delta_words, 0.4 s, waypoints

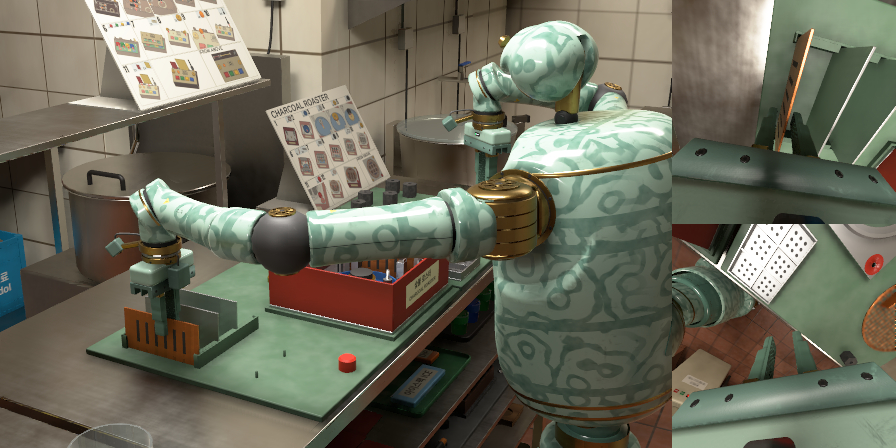R 315 530 1830, 1 100 0, -41 0 91, 25. L -290 642 1365, 1 100 0, 49 0 87, 20. Base. Camera 1567, 0 32 95, 100 1 0

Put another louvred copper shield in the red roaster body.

R right 0 L right 1 up 3 close 20 B500500500
